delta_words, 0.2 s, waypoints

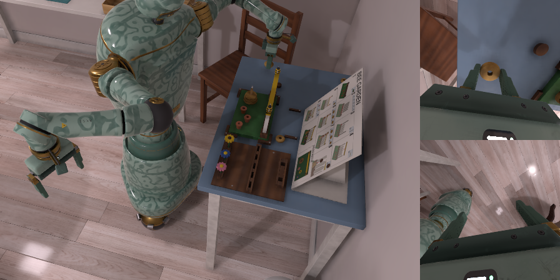R -387 811 546, 0 100 0, -59 0 -81, 110. L 303 997 1333, 0 100 0, -26 0 -97, 42. Base. Camera 1038, 2 76 65, 100 -3 0

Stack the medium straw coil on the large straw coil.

R near 1 L left 17 up 28 near 39 tipaway 0 close 10 B501500500
